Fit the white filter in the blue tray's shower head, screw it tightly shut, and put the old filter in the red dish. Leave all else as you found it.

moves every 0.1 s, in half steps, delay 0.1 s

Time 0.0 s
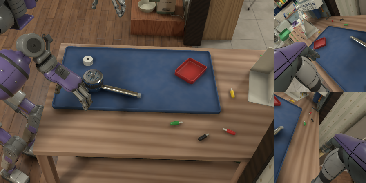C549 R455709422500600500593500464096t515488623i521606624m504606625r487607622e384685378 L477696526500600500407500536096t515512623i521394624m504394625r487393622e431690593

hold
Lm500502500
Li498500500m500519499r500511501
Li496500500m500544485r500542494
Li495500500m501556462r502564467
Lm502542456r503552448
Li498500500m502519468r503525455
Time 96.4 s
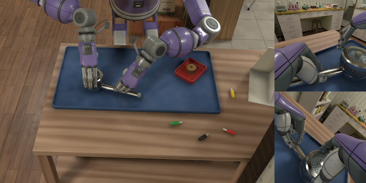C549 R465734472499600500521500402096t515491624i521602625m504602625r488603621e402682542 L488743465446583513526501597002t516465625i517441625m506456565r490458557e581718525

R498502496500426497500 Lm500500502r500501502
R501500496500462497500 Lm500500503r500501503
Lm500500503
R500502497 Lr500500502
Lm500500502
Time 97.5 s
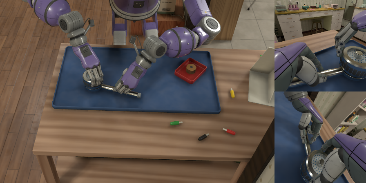C549 R465734472500600500557500418074t515503624i521592626m504592626r488590621e399686545 L488743465446583513526501597002t516466624i517441625m506456569r490459562e581718525

R498502499500524500500t502527499i499486501m500493500
R500502500502556501500t502534496i499481500m500489499
R501502498502582501500i499480500
R501502496500596500500t501532495i499478499m501486498r500498500
R500502497500602500500
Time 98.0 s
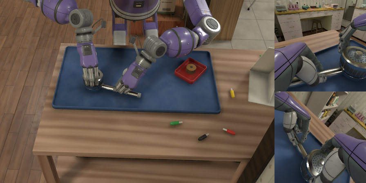C549 R465734472499600501515501401071t516507625i521593626m503593625r488589621e400684543 L488743465446583513526501597002t516465624i517441625m506456569r490459562e581718525

R500502497500606500500
R500502497500604500500m500487499
R500502497500604500500e575472442
R500502497500604500500
R500502497502602501500e582478453
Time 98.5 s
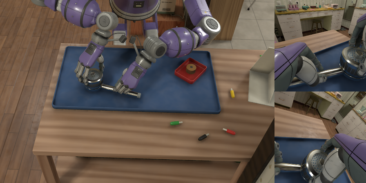C549 R465734472501600500427500432071t516506625i521592626m504592625r488587621e416678528 L488743465446583513526501597002t516465624i517441625m506456569r490459562e581718525

R500502497502604501500e582470463
R498502499500602500500e580470470
R497502498500604500500e573480476 Lt498492498
R498502496500606500500e567494478
R500502497500606500500
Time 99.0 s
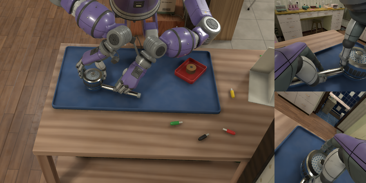C549 R465735471500600500402500522071t516506625i521591626m504591625r488587621e437672519 L488743465446583513526501597002t517466624i517441625m506456569r490459562e581718525

R500502497500602500500e541524480
R500502497500602500500e538516485
R500502497500604500500e530512489
R500502497500604500500e516510494
R500502497498604499500
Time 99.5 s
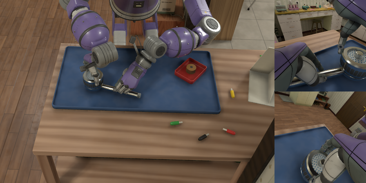C549 R464735471500600500463500593071t516506625i521592625m504592625r488587621e448676514 L488743465446583513526501597002t517466624i517441625m506456569r490459562e581718525

R501502496500592500500
R501502496501556498500
hold
Rt499532496i499480500m501488499
hold
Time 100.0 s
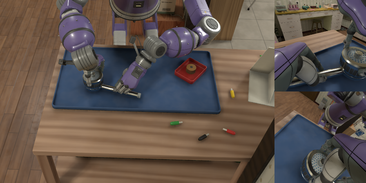C549 R464735471500600500516500599071t516506625i522592625m504592625r488587621e446679514 L488743465446583513526501597002t517465624i517441625m506456569r490459562e581718525

Rt499523498i499486500m501492499
R501500498t500507500i500496500m500497500
Rt500499500i500501500m499500500r500501500
Rt500498500m499501500r500502500
R501500498500496500500t500498500i500501500m500502500r500503500
R501500498500490500500t499498500i499502500m500502500r500503500
R501502498500478500500t499492500i499506500m500506500r500508500
R501502498500444500500t499488499i499508500m500510500r500511500
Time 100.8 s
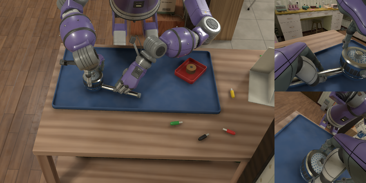C549 R464735471500600500511500599078t516502625i521596625m504595625r488590621e446679514 L488743465446583513526501597002t517465624i517441625m506456569r490459562e581718525

R501502498500412500500i500505500m500507500r500510500
R501500498500398500500i500502500r500507500e519468504
R498500499500396500500
R500500500500398500500
R501500498500396500500
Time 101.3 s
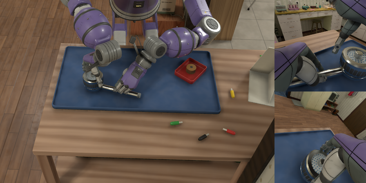C549 R464735471501600500433501575096t516491624i521603625m504603625r487603622e449673515 L488743465446583513526501597002t517465624i517441625m506456569r490459562e581718525

R501502498500398500500
R500502500500396500500
R499502502500398500500e436490526
R500500500500398500500e421510525
R498502499500398500500e414526528
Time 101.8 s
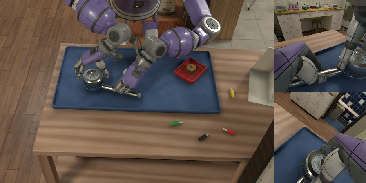C549 R465735471501600500401501488096t515491624i521603625m504603625r488603622e438665521 L488743465446583513526501597002t517465624i517441625m506456569r490459562e581718525

R500502500500396500500e407536535
R500502500500398500500e405548541
R498500499500398500500e409548549
R497502498500396500500
R497502498500398500500
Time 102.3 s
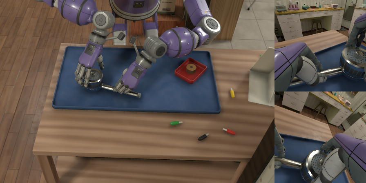C549 R465734472500600500455500411096t515491624i521603625m504603625r488603622e414675531 L488743465446583513526501597002t517465624i517441625m506456569r490459562e581718525

R498504499501398498500
R498502499501400498500
R497502498501404498500
R497502498501412498500e485512518
R498502496500438497500
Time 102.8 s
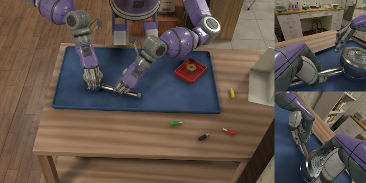C549 R464735472499600500544501410096t515491624i521603625m504603625r488603622e400684544 L488743465446583513526501597002t517465624i517441625m506456569r490459562e581718525

R499500494
R498502496500494500500
hold
hold
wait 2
R501502498
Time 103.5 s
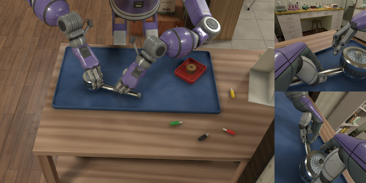C549 R464735471500600500560500420096t515491624i521603625m504603625r488603622e399684545 L488743465446583513526501597002t517465624i517441625m506456569r490459562e581718525

R501504498
hold
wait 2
R499502502503502500500t500506501i500498500m500496500r500496500
R499504504503506500500t500512501i500492500m500491500r500491500
Rt499514500i500489500m500488500r500488500
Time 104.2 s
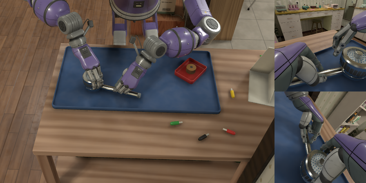C549 R464735472500600501559501419092t516494624i521601626m504601625r488601622e399685545 L488743465446583513526501597002t517465624i517441625m506456569r490459562e581718525

R500502500500504500500t499511500i500489500m500488500r500488500
R500500497500506500500t500501500i500499500m500499500r500495500
R500500497500514500500t501511501i500494501m500497500
R500502500500542500500t502526499i499487501m500494500e503502495
R500502500500574500500t502535496i499481500m500490499e508512486
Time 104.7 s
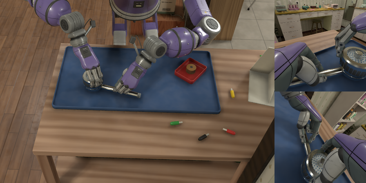C549 R464735472500600501550501414073t516505625i521593626m504593625r488589622e399684545 L488743465446583513526501597002t517465624i517441625m506456569r490459562e581718525

R501502498500594500500t502532496
R501502496500602500500t501532495i499478500m501487499r500498500
R501502496500604500500
R500502497500604500500
R500502497500604500500e575472438
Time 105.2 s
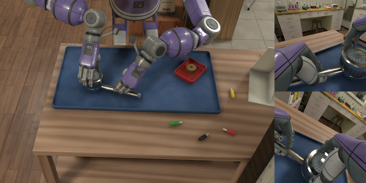C549 R465735472501600500465501406071t516507625i522593626m504593625r488588622e406683536 L488743465446583513526501597002t517465624i517441625m506456569r490459562e581718525

R498502496502606501500
R500502497502604501500e586472448
R498504499502602501500e585464459
R498502499500604500500e583462468
R498502499500604500500e576472475
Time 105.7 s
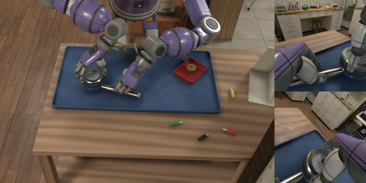C549 R465735472501600500403501476071t516506625i522592626m504592625r488588622e427676522 L488743465446583513526501597002t517465624i517441625m506456569r490459562e581718525

R498502496500604500500e566496476
R498502496500604500500e562502478
R498502499500604500500
R498502499500602500500e536520484
R500502497501602498500e528520488
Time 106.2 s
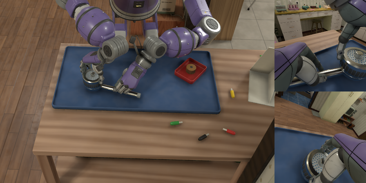C549 R465736471500600499425500566071t516506625i522592626m504592625r488588622e445674516 L488743465446583513526501597002t517465624i517441625m506456569r490459562e581718525

R500502497500606500500e517518493
R500502497498604499500
R501502496498604499500t506533495r500495500
R500502497500474500500t513531496m499484499 L498502499500500500500t501495499i501509498
R502502497t517530496i495480499r501491500 L496502502
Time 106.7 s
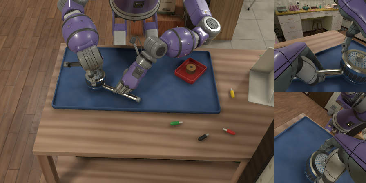C549 R464736472499600500500500600069t509509624i524590626m506596625r486592621e446679514 L488743464446583513525502597000t514462623i516438626m506456569r490459562e581718525

R506502499502470501500t505531495i497482499m499485499r502493500
Rt496531495m500488499r501494500 Lt501495498i500506498
hold
R501502498500502500500t496536494i499480499m501486499r502493500 L499510502
R501502498501512498500t496539492i499478499m501485499e506498499 L499518502
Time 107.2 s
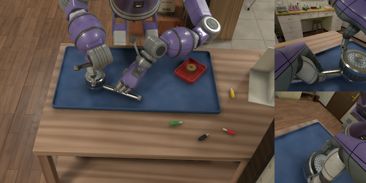C549 R464735471499600500472500596068t521508625i521589626m503592625r486588622e448678514 L488742464446583513525502597000t516462623i516442625m506456569r490459562e581718525

R500502497502524497500t496543489i499474497m501481497 L499526502
R501502498501528498500 Lt500496499
R502502497501526498500r502492500 Lt499496499i501507498
R505502496
Rt506543490i498477498r501492500
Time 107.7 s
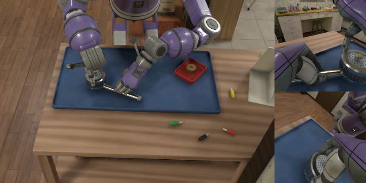C549 R464736472500600500490500599067t511508624i523587626m505593625r488591622e447678514 L488743464445583512525503597000t517463623i516442625m506456569r490459562e581719525

R505502496500504500500t507542491i497478498m499481498
R505502496t507539492i497480498r501492500
Rt507537493i497481498m499482498r500493500
R505502496498506499500t508535494i497482498m499483498 L498524503
R505502496498514499500t508534494i497483498 L498526503
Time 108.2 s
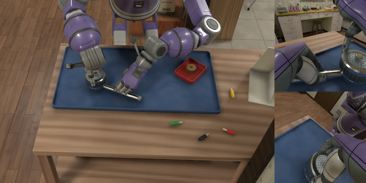C549 R464736472500600500491500600068t512508624i523588626m505593625r488591622e447678514 L488743464445583512525503597000t517463623i517442625m506456569r490459562e581719525

R505502496501518498500t508533495 L498528503
R505502493501514498500t508532495i497484499m498484498
Rt508530495i496485499
Ri496486499
Ri497485499
R507500493500502500500t505520498i498490499m499489499r500495500 L495526504t499497500i500505499
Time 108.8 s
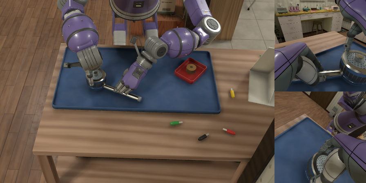C549 R464736472500600500497500600067t515509624i522587625m505593625r488592622e446679514 L489743464445583512525503597000t517463623i517441625m506456569r490459562e581719526

R506500495500496500500t501505500i500498500m500497500r500499500 L495520504t500499500i500501500
R506498495498492499500t499499500i500501500m500501500r500501500 L497516505t500501500i500499500
Rt498498500i500501500m500501500r500501500 L498512503t500502500i500498500
R503492495t498497500i500501500m500501500r500502500 L498504503t500502500i500499500
R502476497t499497500i499501500m500501500r500502500e515478503 L499488502t500503500i500499500
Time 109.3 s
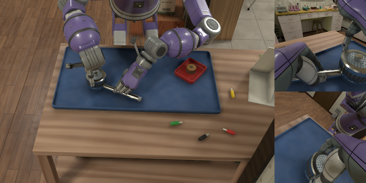C549 R464735471500600500493500600072t515507624i523591625m505596625r488594621e447678514 L488743464446583512525502597003t517465623i516438626m506456569r490459562e581719525

R500456500t500492499i499505500m500506500r500506500e520458509 L500470500t499508500i499494499m500500501r500500501
R496440509t500487500i498512500m499511500r500508500e518442515 L508448499t499514500i499487499m500500502r500501503
R489430519500504500500t500484499m499509500r500511500e507434525 L518436495t499518501i499483500m500501503r500501503
R480434532500508500500i499507499r500507500 L527436492t499513501m500501503r500501503
R476444537502508501500i500503499r500504500 L527446492m500500503
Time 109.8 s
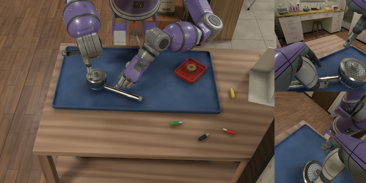C549 R463721474500600499495501600096t514491624i521603625m505606625r488605622e450667517 L491732463446583513525501597025t516481624i515424625m506457572r490460565e582714524

R477458533502506501500 L522458493i500499500
R485472521500504500500 L516474494t500502500
R493488510i500503499 L510488497
hold
hold
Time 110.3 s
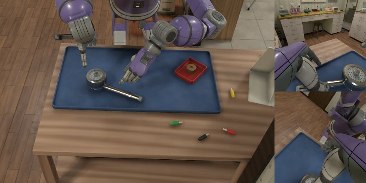C549 R459713480500600499499501600096t515488623i521605625m504606625r488607622e443658524 L495724462446583513525501597032t515486624i515421625m506456574r490460566e584709524

Rt501500500
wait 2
R502500501
hold
R500498500
hold
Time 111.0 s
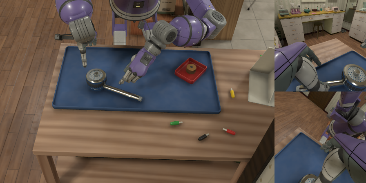C549 R459713480500600499499501600096t515488623i521606624m504606625r488607622e443658524 L495724462446583513526501597032t515486624i515421625m506456574r490460566e584709524

hold
hold
hold
hold
hold
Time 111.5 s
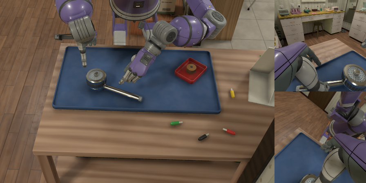C549 R459713480500600499499501600096t515488623i521606624m504606625r488607622e443658524 L495724462446583513526501597032t515486624i515421625m506456574r490460566e584709524

hold
hold
hold
hold
hold
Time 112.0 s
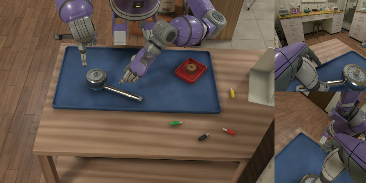C549 R459713480500600499499501600096t515488623i521606624m504606625r488607622e443658524 L495724462446583513526501597032t515486624i515421625m506456574r490460566e584709524

done
